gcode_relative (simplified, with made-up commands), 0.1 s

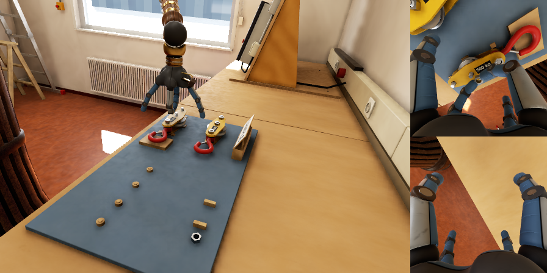R 353 -670 1252, 1 -1 -100, 17 -99 1, 195, tips 0 -110 179, 109 0 179, 0 109 179, -109 0 179. L 543 277 1038, 0 0 -100, 6 -100 0, 15, tips 0 17 162, 116 0 177, 0 -18 162, -116 0 177. Base. Camera 770 -603 1416, -9 88 -47, 99 15 8

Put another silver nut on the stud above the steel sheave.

T2 G91 G1 X2.7 Y4.9 Z-2.2 A0.0 B0.0 C0.0 S0.0
